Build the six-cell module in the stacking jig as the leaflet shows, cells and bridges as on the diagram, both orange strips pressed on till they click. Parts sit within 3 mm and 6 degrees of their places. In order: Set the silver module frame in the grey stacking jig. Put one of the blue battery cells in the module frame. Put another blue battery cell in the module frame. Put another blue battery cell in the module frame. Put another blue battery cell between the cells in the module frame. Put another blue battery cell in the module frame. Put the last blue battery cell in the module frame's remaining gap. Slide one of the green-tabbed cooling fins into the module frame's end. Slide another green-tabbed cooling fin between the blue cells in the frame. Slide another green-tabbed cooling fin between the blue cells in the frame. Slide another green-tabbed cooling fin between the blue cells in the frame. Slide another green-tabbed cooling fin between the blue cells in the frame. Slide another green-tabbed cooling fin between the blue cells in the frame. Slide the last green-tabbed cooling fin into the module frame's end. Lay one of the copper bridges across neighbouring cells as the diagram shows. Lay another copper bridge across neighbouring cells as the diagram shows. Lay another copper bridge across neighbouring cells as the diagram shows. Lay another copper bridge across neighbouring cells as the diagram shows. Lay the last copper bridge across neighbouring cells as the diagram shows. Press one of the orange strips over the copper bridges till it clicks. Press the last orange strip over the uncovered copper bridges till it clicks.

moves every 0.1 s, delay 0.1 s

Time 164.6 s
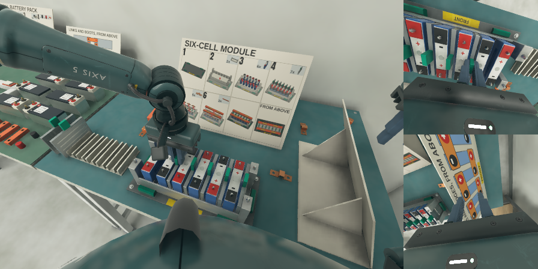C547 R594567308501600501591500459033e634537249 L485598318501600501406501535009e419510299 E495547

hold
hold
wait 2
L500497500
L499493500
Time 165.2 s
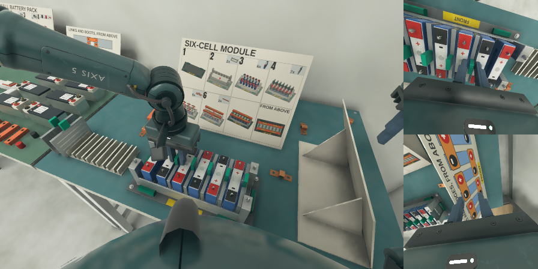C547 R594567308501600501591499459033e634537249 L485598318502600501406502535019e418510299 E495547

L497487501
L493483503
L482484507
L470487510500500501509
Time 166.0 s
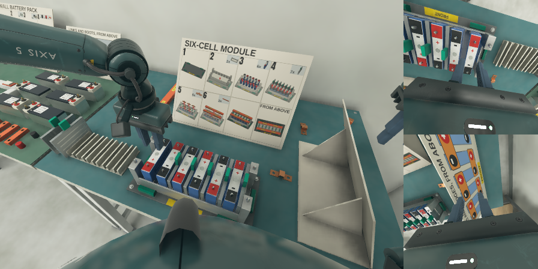C547 R594567308501600501591500459033e634537249 L464588326502600501406501535028e399508289 E495547

L451500518
L450500517
L450500517
L450500518
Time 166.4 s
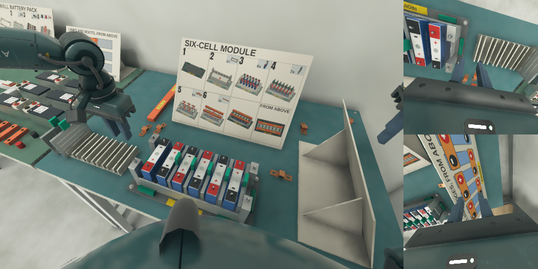C547 R594567308501600501591500459033e634537249 L442588334502600501406502535028e388513281 E495547

L450500518
L450500518e489506490
L451500518e491509493
L451500518501499501500e491514495
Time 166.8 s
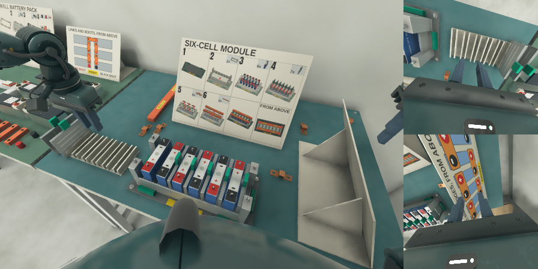C547 R594567308501600501591500459033e634537249 L419588342502600502406501535028e383517276 E495547

L451500517
L453500517
L462500514
L473500510
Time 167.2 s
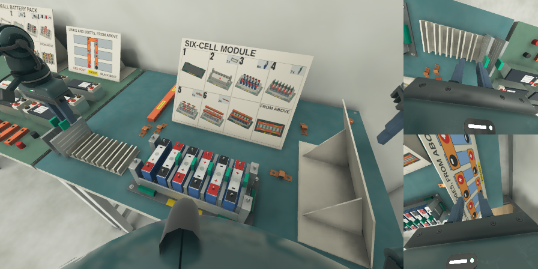C547 R594567308501600501591500459033e634537249 L398588349502600502406501534028e381522276 E495547

L485499506
L495500503
L499500501
hold
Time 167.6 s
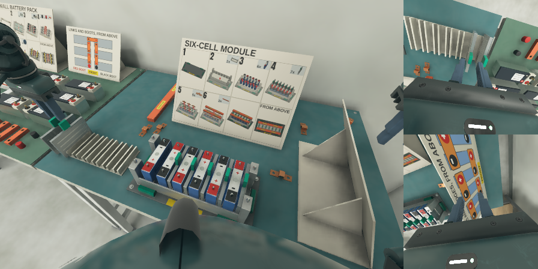C547 R594567308501600501591499459033e634537249 L393588352501600503406500534028e381522276 E495547

hold
L500502500
L500506500499500500500
L501511500
L501514501
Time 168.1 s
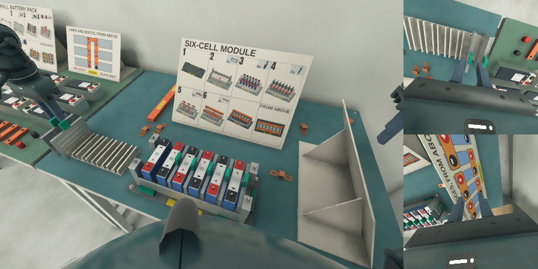C547 R594567308501600501591499459033e634537249 L392590352501600502406500534028e382523277 E495547

L500516501
L500516500
L500513500
L500509500
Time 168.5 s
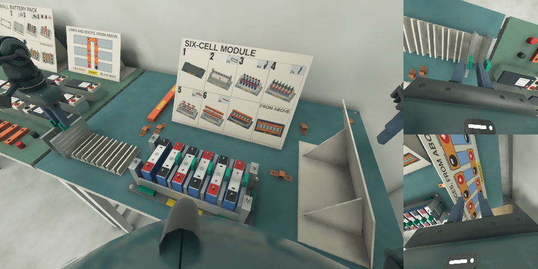C547 R594567308501600501591499459033e634537249 L393597352501600502406501534028e382526278 E495547

L500504500
hold
hold
L500500500500500500473
hold
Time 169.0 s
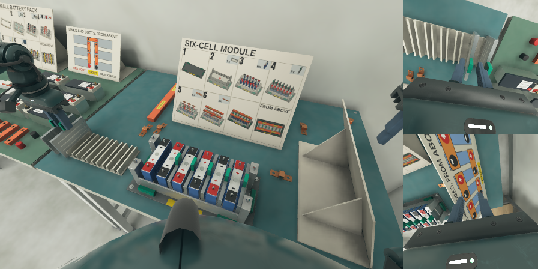C547 R594567308501600501591499459033e634537249 L393598352501600502406500534028e382526278 E495547

hold
hold
hold
hold
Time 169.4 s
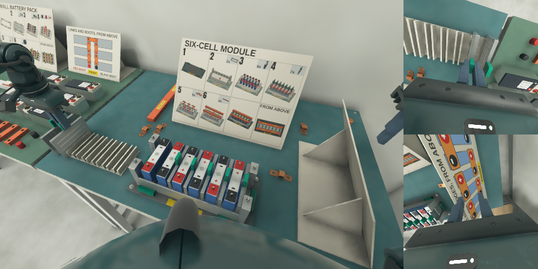C547 R594567308501600501591499459033e634537249 L393598352501600502406501534009e382526278 E495547

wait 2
L500497500
L500492500
L500485500
L501479499
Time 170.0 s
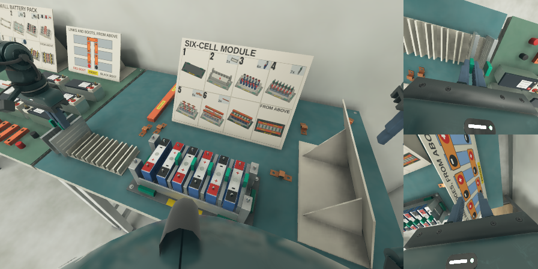C547 R594567308501600501591499459033e634537249 L393597352501600502406501534009e382526278 E495547

L505474498
L510471497
L520469493e502483497
L530468489
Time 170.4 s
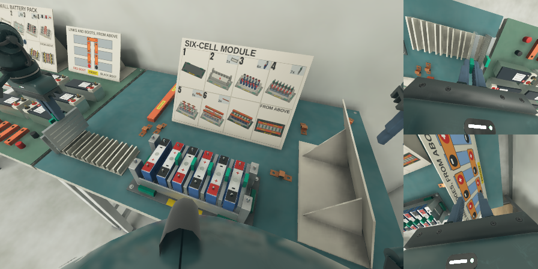C547 R594567308501600500591499459033e634537249 L396585351501600502406500534009e382520276 E495547

L537468486
L541471485
L544479484
L547487483
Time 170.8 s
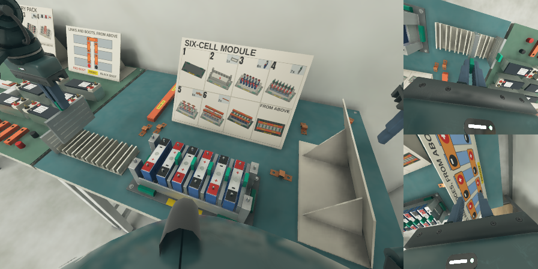C547 R594567308501600501591499459033e634536249 L413571344501600502406500534009e383513274 E495547

L549494483e510488506
L551497482e513487509
L552499481499501500500e515489511
L552500481e517490513
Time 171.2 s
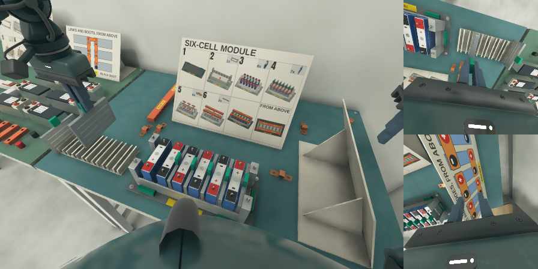C547 R594567308501600501591499459033e634537249 L435569336501600501406500534009e388508278 E495547

L552500482e519490514
L551499482e523489515
L551500481e525489515
L548500482e527490515
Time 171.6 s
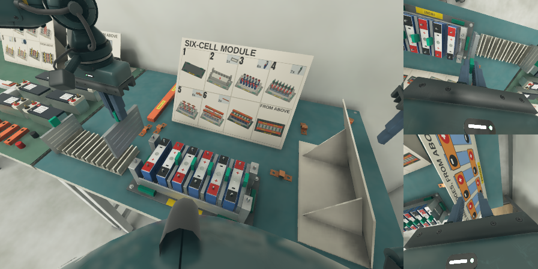C547 R594567308501600500591499459033e634536249 L455569328501600500406500535009e396504283 E495547

L540499486e524491512
L530499490
L516500494
L506500497
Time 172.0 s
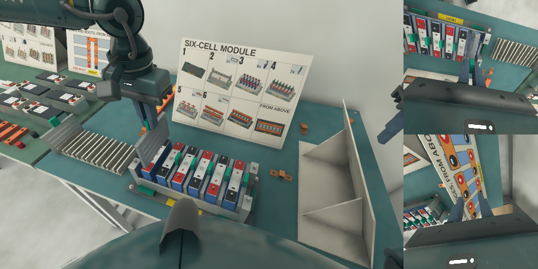C547 R594567308501600501591499459033e634536249 L474569322501600500406500535009e407500289 E495547

hold
hold
hold
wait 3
L500502501501500500500
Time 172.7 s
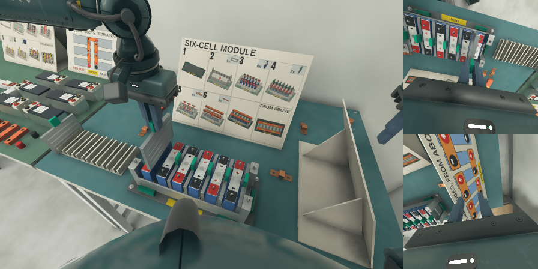C547 R594567308501600501591499459033e634536249 L475570321501600500406501535009e407500289 E495547

L500504501
L500509501
L500513501501499499500
L500514501
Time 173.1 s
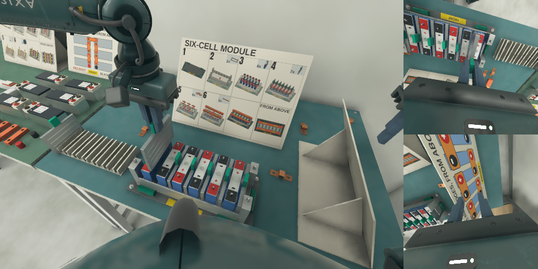C547 R594567308501600501591499459033e634537249 L474572322501600501406501535009e407501290 E495547

L500514500500500500500
L500515500
L500517500
L500517500
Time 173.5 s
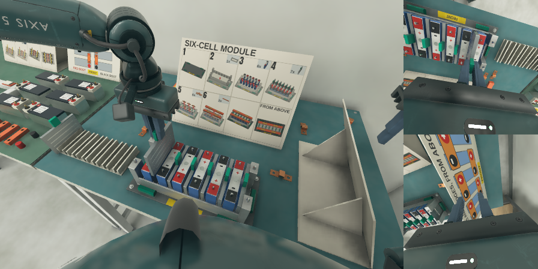C547 R594567308501600501591499459033e634536249 L474579322501600501406501534009e407504291 E495547

L500518500
L500518500
L500518500
L500518500
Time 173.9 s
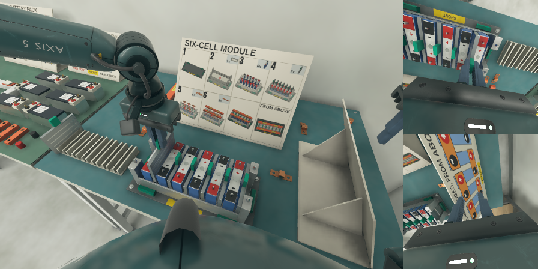C547 R594567308501600501591499459033e634536249 L474587322501600501406501534009e408507294 E495547

L500517500e503505504
L500515500e504504504
L500512500e502504503
L500509500
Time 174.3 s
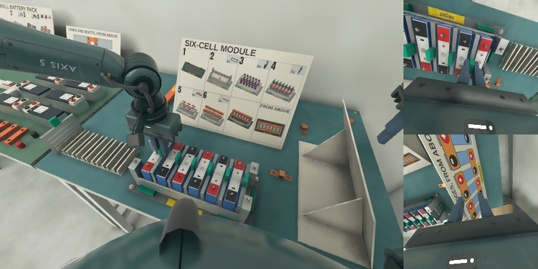C547 R594567308501600501591500459033e634536249 L475595322502600501406501534009e409510296 E495547

L500506500
L500503500
hold
hold
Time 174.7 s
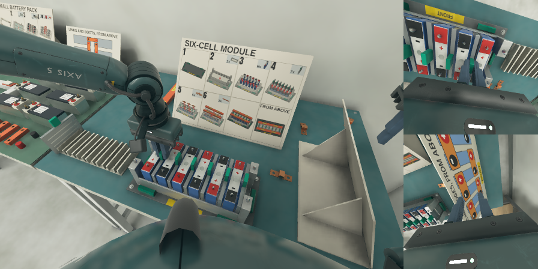C547 R594567308501600501591499459033e634537249 L475597322501600501406501534009e410512296 E495547

L500501500500500500510
hold
hold
hold
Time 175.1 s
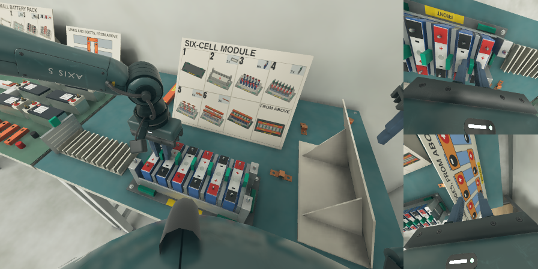C547 R594567308501600501591499459033e634537249 L475598322501600501406501534019e410512297 E495547

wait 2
L499497500
L499493500
L497488501
L493484503
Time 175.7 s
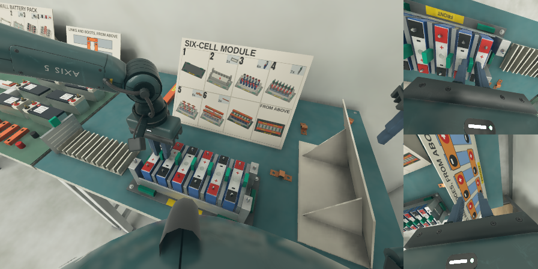C547 R594567308501600501591499459033e634537249 L474596322501600501406501534019e409511296 E495547

L482484506
L471487510500500500508
L460493514
L453497517
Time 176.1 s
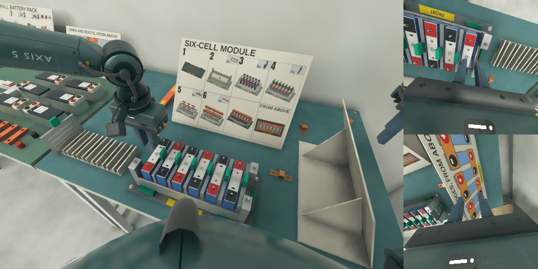C547 R594567308501600501591500459033e634537249 L462589327502600501406501534027e400510290 E495547

L451499518e473506481
L451501518e477506482
L451501518500500500500e479507483
L451500518
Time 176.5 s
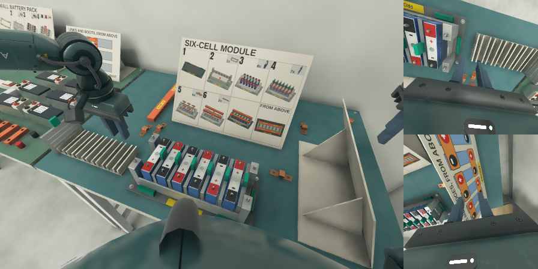C547 R594567308501600501591500459033e634536249 L443589334502600502406501534027e391512283 E495547

L450500517
L451501517
L451501518
L451500518
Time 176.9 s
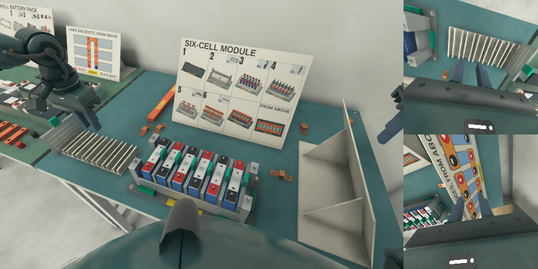C547 R594567308501600501591500459033e634537249 L418589343502600502406501534027e383518277 E495547

L451500518
L451500518e499505501
L451500518e502504504
L454500516
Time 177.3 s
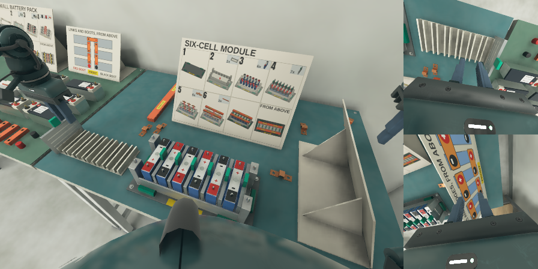C547 R594567308501600501591500459033e634537249 L399589350502600502406501534027e382520276 E495547

L463501513
L474500510
L485500506
L494500503
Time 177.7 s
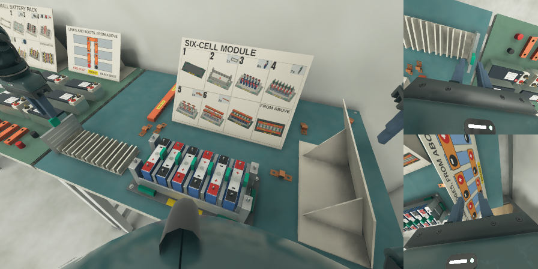C547 R594567308501600501591499459033e634536249 L383589355502600502406501534027e383523279 E495547

hold
hold
hold
L500502500
L500505499500501500500
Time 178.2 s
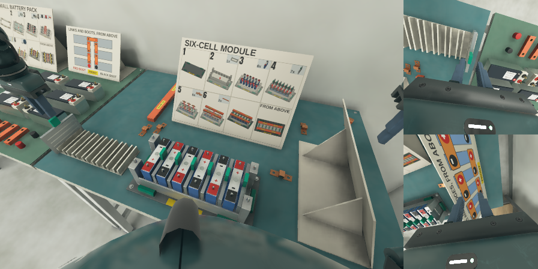C547 R594567308501600501591499459033e634536249 L383589356502600503406501534027e384523280 E495547

L500510499
L501514500
L501515500
L500515500
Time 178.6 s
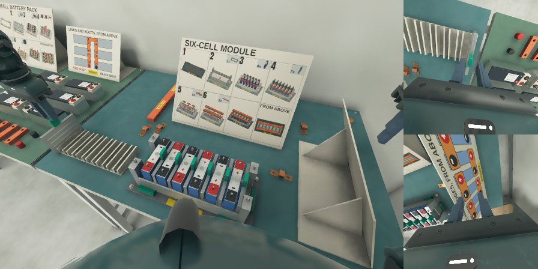C547 R594567308501600501591499459033e634536249 L383594356502600503406501535027e383526280 E495547

L500511500
L500507500
L500503500
hold
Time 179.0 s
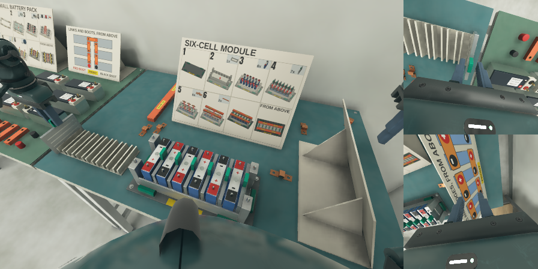C547 R594567308501600501591499459033e634536249 L383598356502600503406501535027e384527281 E495547

L500500500500500500474
hold
hold
hold
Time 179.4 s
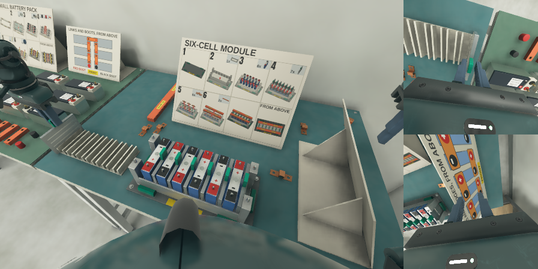C547 R594567308501600501591499459033e634536249 L383598356502600503406501535011e383527281 E495547

L500501500
hold
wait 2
L500497500
L500493500
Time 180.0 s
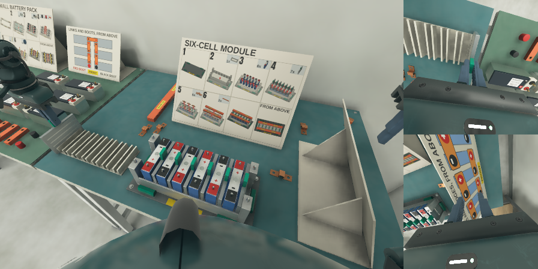C547 R594567308501600501591499459033e634536249 L383598356502600502406501535009e383527280 E495547

L500486500
L501480500
L505477499
L510477496
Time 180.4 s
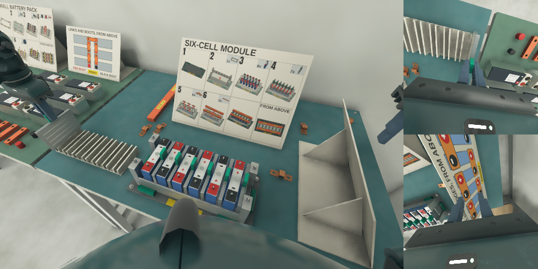C547 R594567308501600501591499459033e634536249 L384590355502600503406501535009e383524279 E495547

L521480492
L532484489e498485492
L541487486
L547489483
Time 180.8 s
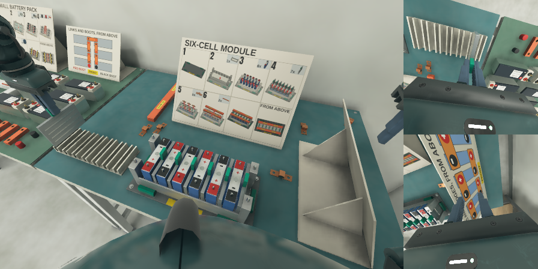C547 R594567308501600500591499459033e634536249 L397583350501600503406500535009e382518276 E495547

L549489482
L549489482
L549490483
L549490483499500500500e510486506
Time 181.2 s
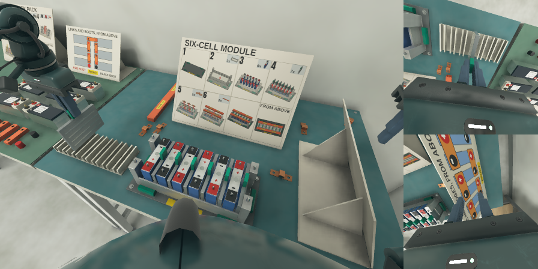C547 R594567308501600501591499459033e634536249 L419578342501600502406501535009e383514275 E495547

L549489483e513484508
L549489482e514486508
L549490482e516487510
L548490483
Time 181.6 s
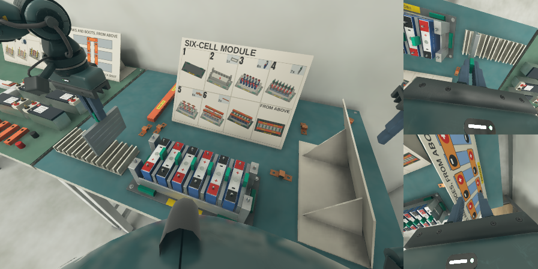C547 R594567308501600500591499459033e634536249 L441574334501600501406501535009e390507279 E495547

L547490483
L545490484
L538491487
L527494490500499500500
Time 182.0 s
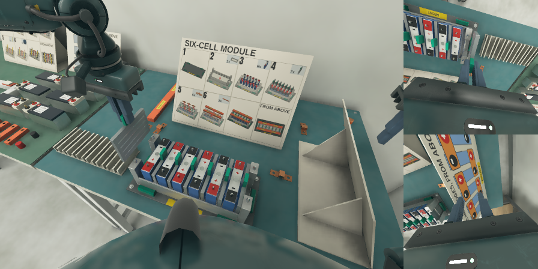C547 R594567308501600501591499459033e634536249 L460570327501600501406501535009e398502284 E495547

L515497494
L505498498
L501499500
hold
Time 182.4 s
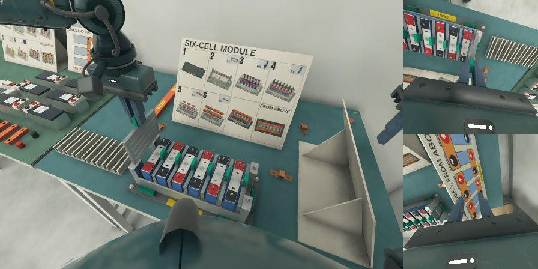C547 R594567308501600501591499459033e634536249 L464570325501600501406501534009e401501285 E495547

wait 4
L500501500
L500504500501500500500
L500509500
L500513500501500499500e500502501
